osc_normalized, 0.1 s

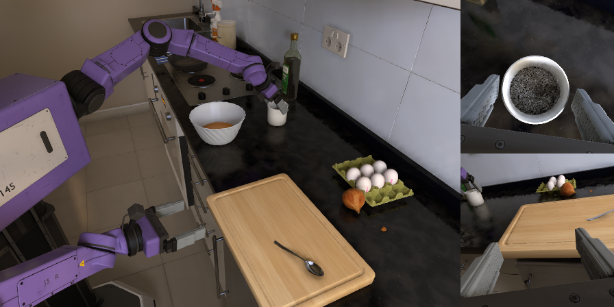R 475 104 103, 52 84 -17, 85 -53 0, 94. L 480 773 82, 33 45 -83, 82 -58 0, 94. Camera 787 -324 671, -34 73 -59, 91 41 -2

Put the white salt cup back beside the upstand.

[0.000, 0.000, 0.000, 0.000, 0.000, 0.000, -1.00, -0.033, -0.046, 0.129, 0.000, 0.000, 0.000, -1.00]
